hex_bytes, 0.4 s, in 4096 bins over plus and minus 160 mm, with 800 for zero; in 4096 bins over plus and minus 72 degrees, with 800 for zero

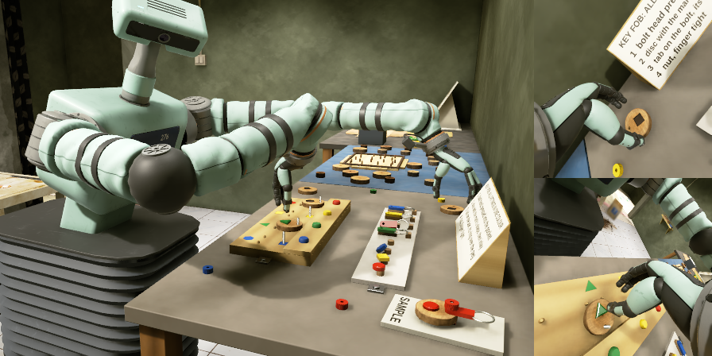R 36 258 877, 0 100 -1, -21 1 98, 29, tips 13 19 105, 20 61 105, 5 61 105. L 434 280 1013, 0 100 0, -84 0 54, 61, tips 12 -3 104, 20 -76 105, 5 -76 105. Base. Camera 1118, 0 23 97, 100 -1 0

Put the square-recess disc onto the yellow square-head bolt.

8008008008008008009FB7F77F87F48008008008008008007F380D8FF8008008003F0800800800800800800800800800800800800
